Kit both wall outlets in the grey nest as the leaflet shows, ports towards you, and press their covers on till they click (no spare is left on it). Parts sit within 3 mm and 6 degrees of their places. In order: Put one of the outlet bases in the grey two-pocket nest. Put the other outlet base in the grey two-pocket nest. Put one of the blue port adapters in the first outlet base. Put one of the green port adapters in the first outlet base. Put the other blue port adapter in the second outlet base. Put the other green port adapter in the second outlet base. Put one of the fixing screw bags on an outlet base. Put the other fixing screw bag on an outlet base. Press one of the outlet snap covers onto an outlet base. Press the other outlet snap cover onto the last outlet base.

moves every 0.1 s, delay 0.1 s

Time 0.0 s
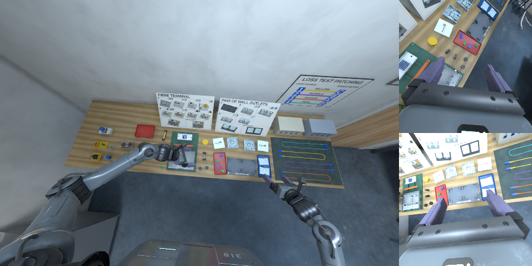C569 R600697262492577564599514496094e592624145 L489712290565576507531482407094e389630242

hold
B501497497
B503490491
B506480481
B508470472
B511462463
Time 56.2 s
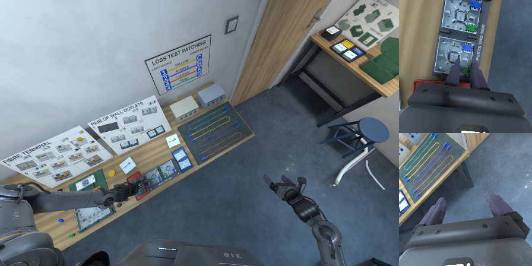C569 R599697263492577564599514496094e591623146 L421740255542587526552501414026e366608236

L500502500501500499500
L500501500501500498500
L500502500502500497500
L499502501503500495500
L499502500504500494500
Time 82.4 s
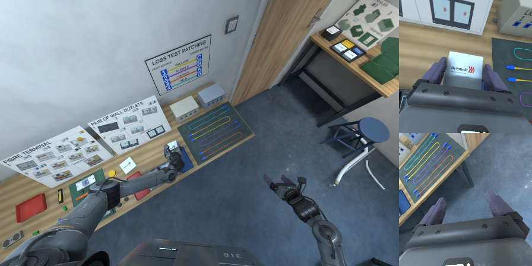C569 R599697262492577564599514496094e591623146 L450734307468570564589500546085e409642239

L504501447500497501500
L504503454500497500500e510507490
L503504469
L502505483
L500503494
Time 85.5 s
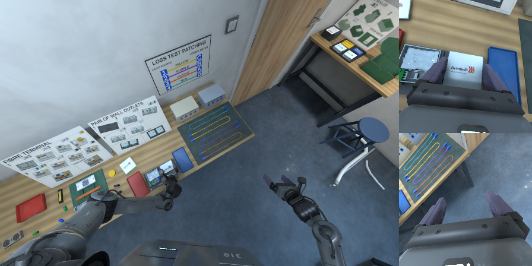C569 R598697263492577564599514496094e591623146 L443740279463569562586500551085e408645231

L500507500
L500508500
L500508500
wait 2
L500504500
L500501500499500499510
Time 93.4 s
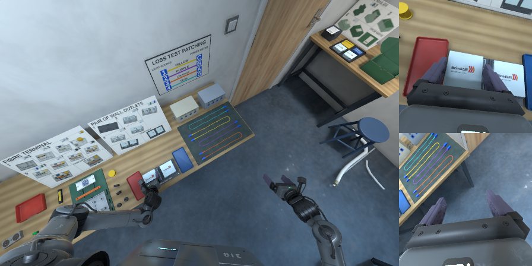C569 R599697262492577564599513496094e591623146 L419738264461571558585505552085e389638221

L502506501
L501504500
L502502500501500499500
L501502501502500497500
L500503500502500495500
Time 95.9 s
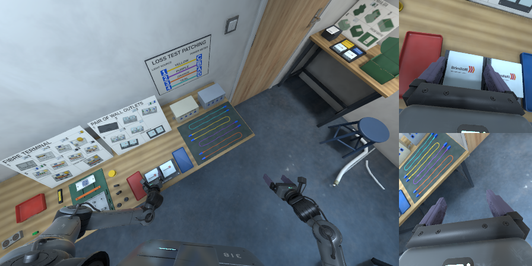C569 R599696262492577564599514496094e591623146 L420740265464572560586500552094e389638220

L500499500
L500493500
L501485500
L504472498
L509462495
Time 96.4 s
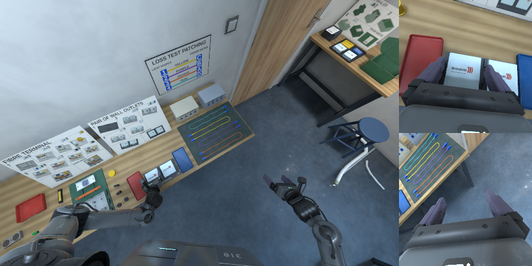C569 R599697262492577564599514496094e591623146 L421733265464572559586500552094e387636221

L513466492e499501488
L515474492501500500500e504507461
L515478491e508508444
L510480492e510505448
L507483494e510503461
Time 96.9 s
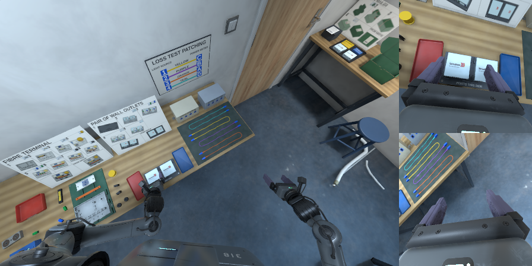C569 R599697262492577564599513496094e591623146 L428719261464572559586500552094e389638202

L505489497e508502477
Le504501490
hold
hold
hold
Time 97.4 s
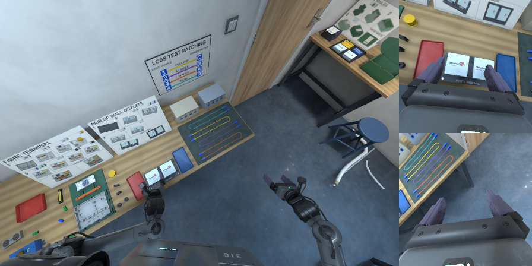C569 R599697262492577564599514496094e591623146 L429716260464572560586500552094e391639196

hold
hold
hold
hold
hold
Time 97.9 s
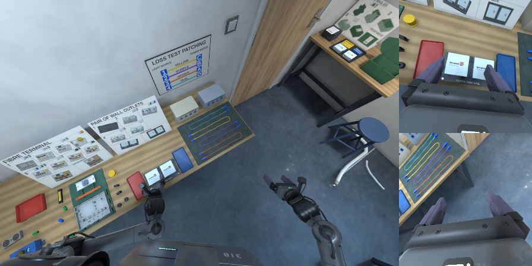C569 R599697262492577564599514496094e591623146 L429716260464572560586500552094e391639196

hold
hold
hold
hold
hold
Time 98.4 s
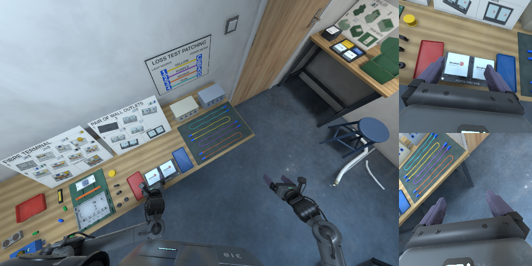C569 R599697262492577564599514496094e591623146 L429716260464572560586500552094e391639196

done
